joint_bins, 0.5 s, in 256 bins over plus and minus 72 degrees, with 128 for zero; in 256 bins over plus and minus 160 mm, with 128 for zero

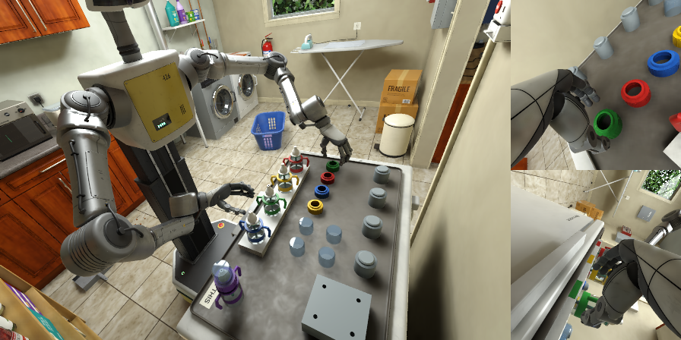R joints 54 44 -124 115 -69 -61 48, 421 -40 50, 93 21 -29, -22 98 0, 77, tips 11 4 133, 25 98 136, 7 98 135, -11 98 131. L joints 45 68 -73 107 35 -40 57, 643 317 60, 0 -1 -100, -96 27 0, 66, tips 12 -10 134, 25 -92 136, 6 -92 135, -12 -93 132. Torso joints 824. Base. Camera 841 -505 658, -48 64 -60, 85 49 -16

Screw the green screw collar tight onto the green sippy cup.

128 128 128 128 128 128 128 190 128 128 128 128 128 128 128 128 128 128 128 128 127 129 128 128 128 129 128 162 128 128 128 128 128 128 128 128 128 128 128 128 128 128 128 128
